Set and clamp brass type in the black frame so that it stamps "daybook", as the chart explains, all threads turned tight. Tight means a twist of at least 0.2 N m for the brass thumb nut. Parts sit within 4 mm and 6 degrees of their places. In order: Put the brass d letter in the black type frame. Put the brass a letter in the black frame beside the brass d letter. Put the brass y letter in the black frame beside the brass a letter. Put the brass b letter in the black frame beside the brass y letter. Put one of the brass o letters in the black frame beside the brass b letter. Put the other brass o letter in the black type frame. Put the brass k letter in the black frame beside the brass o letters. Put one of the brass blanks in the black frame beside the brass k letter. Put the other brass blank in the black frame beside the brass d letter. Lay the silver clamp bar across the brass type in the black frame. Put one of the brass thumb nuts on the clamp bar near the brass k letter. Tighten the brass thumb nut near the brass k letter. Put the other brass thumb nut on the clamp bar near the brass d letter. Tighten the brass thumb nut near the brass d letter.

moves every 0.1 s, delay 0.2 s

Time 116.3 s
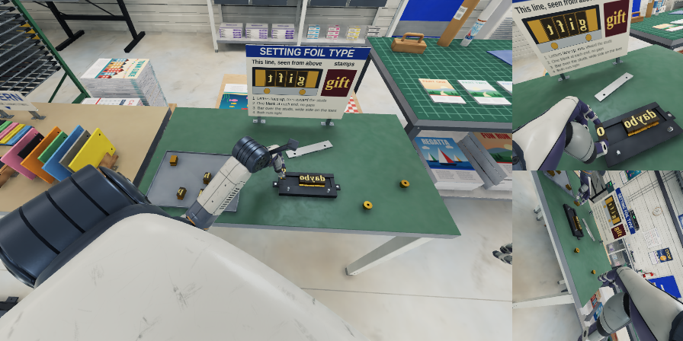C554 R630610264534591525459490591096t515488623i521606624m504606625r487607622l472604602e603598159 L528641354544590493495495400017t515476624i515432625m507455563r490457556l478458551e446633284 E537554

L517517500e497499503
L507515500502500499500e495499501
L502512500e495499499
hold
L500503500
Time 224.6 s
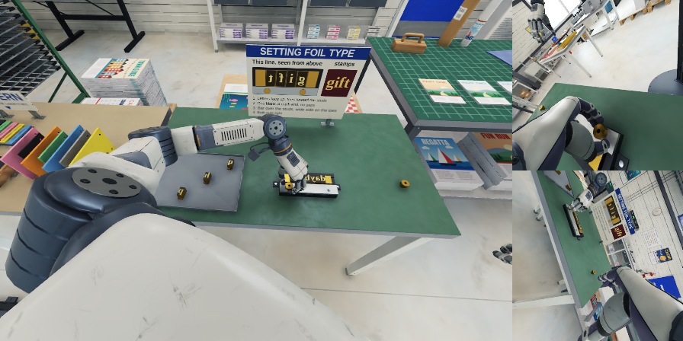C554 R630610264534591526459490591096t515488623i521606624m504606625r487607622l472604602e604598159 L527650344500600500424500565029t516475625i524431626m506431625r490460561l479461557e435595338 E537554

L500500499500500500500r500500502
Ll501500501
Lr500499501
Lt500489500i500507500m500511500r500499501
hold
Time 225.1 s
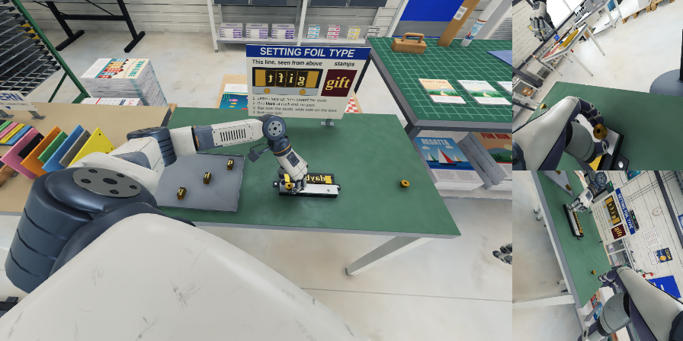C554 R630610264534591526459490591096t515488623i521606624m504606625r487607622l472604602e604598159 L527650344500600500424500565029t515475624i524431626m506431625r490461565l479461559e434595337 E537554

Lt500493500i500507499m500506499
Lt500495499i499504499m500505498
Lt501483494i498509497m499510495r500500498l500500498
Lt503472489i497514495m499515493r500500497
Lt502476491i498512496m499513494l501500497
Lt502478492i498511496r500500497
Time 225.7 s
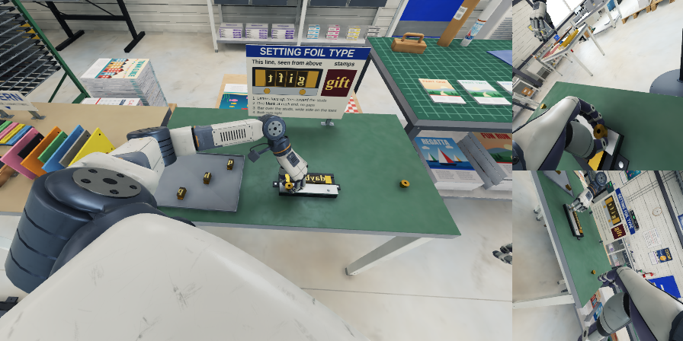C554 R630610264534591526459490591096t515488623i521606624m504606625r487607622l472604602e604598159 L527650344500600500424500565018t515470624i524437626m506437626r491460564l479461558e434595337 E537554

L499500500r500500497l501500497
L499500500500501500500
L499500501500503500500r499500497l500500498
L499500501500508500500r499500497l500500498
L499500501500512500500l500500498
L498500502500514500500t502477492i499512496r500499498l500499498
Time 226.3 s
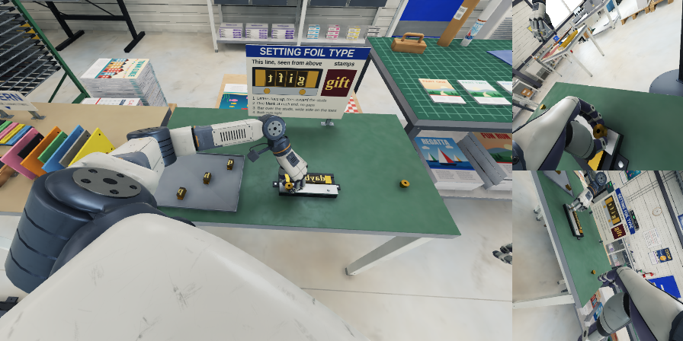C554 R630610264534591526459490591096t515488623i521606624m504606625r487607622l472604602e603598159 L527650344500600500425500567018t515470624i523437625m506437626r490460560l479461554e435596338 E537554

L498500502500514501500t501474491i498514496m500514494
L498500501500514501500t500472489i498516495m500516493
L498500501500515500500t499471488i497518494r500499499l500499499
L497500501500515500500t498472488
L497500501500515501500t497472488r500499499l500499499
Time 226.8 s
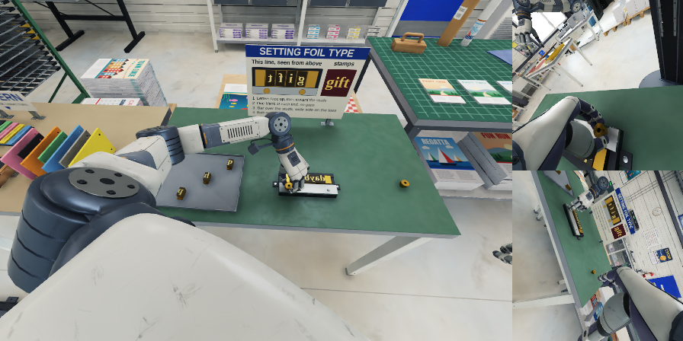C554 R630610264534591526459490591096t515488623i521606624m504606625r487607622l472604602e603598159 L527650344500600500442500581017t519469624i524435626m506437626r490459557l479460552e441596339 E537554

L497500501500515501500
L497500501500516501500t495472488r499498499
L497500501500516500500
L497500501501513500500
Lt493472488i498519493
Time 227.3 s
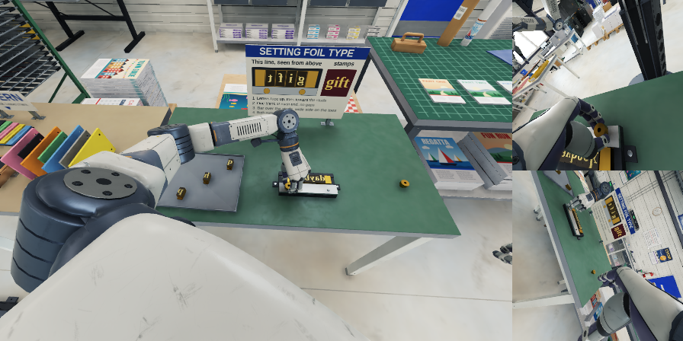C554 R630610264534591526459490591096t515488623i521606624m504606625r487607622l472604602e603598159 L527650345500600499463501593017t521468624i523435626m506437626r490458556l478459551e447595341 E537554

hold
L496500501500501501500t491472488
hold
Lt497480493i497513496m500511495
Lt498493498i499504499m500505498
